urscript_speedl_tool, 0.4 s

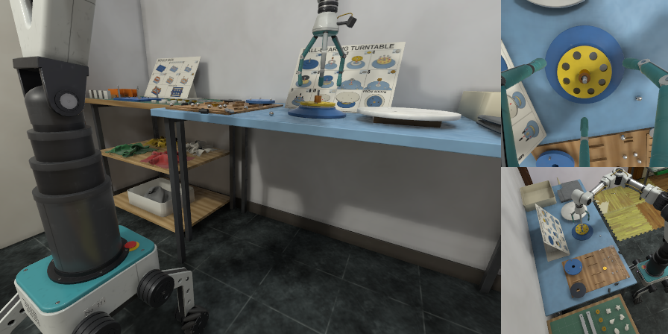R 237 -11 859, 0 100 0, -96 0 -29, 137, tips 0 -75 200, 65 37 200, -65 37 200. Base. Camera 879, 1 33 94, 100 -2 0

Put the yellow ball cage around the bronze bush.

speedl(in_tool([0.000, 0.000, 0.000, 0.00, 0.00, 0.00]), a=5)
rq_move(0)
set_thumb([0.000, -0.041, -0.003])
set_index([0.035, 0.020, -0.003])
set_middle([-0.035, 0.020, -0.003])
set_base([0.000, 0.000, 0.000])
